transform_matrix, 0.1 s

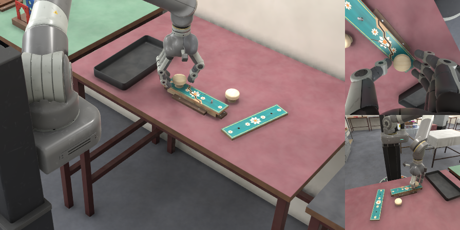R 639 86 867, 0 0 -100, -74 67 0, 56, tips 0 -41 176, 30 38 178, 0 38 178, -30 38 178. Base. Camera -556 -960 1988, 58 52 -63, 69 -73 3
matrix: -0.673 -0.740 0.001 0.639 -0.740 0.673 -0.002 0.086 0.001 -0.002 -1.000 0.867; gripper: 0.056; thumb: 0.000 -0.041 0.176; index: 0.030 0.038 0.178; middle: 0.000 0.038 0.178; ring: -0.030 0.038 0.178
base: 0.000 0.000 0.000

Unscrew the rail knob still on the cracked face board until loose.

matrix: -0.670 -0.743 0.001 0.639 -0.743 0.670 -0.003 0.087 0.001 -0.003 -1.000 0.867; gripper: 0.047; thumb: 0.000 -0.036 0.176; index: 0.030 0.033 0.178; middle: 0.000 0.033 0.178; ring: -0.030 0.029 0.179
